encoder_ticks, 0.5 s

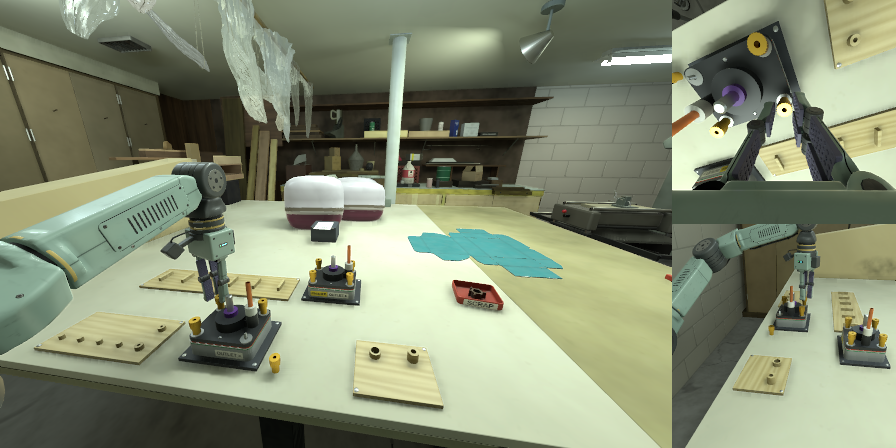R joints -50 123 80 76 59 106 -162, 747 45 93, 0 0 -100, 78 63 0, 23. Torso joints 601. Base. Camera 242 -35 378, 89 -36 -28, -37 -93 0
1480,3450,2960,2908,2721,3253,204,23,601,0,0,2048

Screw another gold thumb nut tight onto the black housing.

1488,3400,2897,2913,2777,3297,595,14,600,0,0,2048
